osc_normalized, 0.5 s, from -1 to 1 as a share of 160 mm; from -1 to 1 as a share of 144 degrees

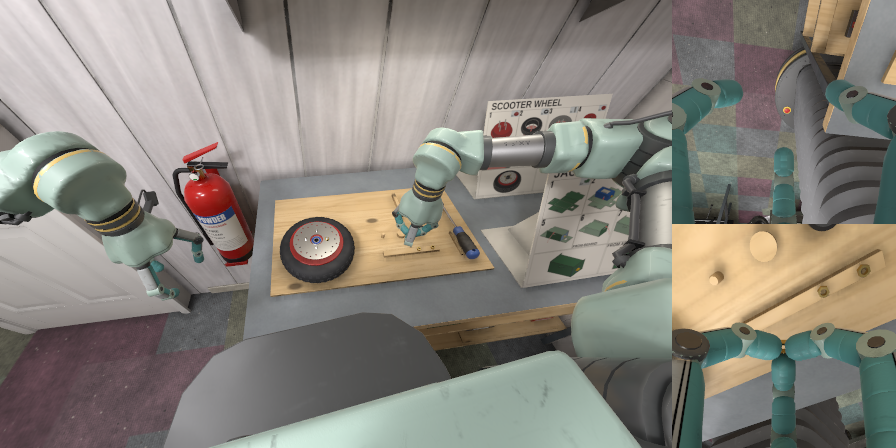R 416 -279 85, 0 0 -100, -91 -42 0, 5, tips 0 -11 132, 8 5 132, -9 5 132. L 393 240 149, 1 0 -100, 54 -84 0, 70, tips 0 43 147, 37 -21 147, -37 -21 147. Base. Head -13 49. Camera 101 -17 560, 63 -14 -76, -22 -98 0

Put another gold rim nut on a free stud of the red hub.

[0.026, 0.064, 0.064, 0.000, 0.002, 0.323, 1.00, 0.000, 0.000, 0.000, 0.000, 0.000, 0.000, 0.000, 0.000, 0.000, 0.002, 0.002, -0.001, 0.000, 0.000, 0.000, 0.02, 0.000, 0.000, 0.000, 0.000, 0.000, 0.000, 0.000, 0.000, 0.000, 0.000, 0.000, 0.000, 0.000, 0.000]
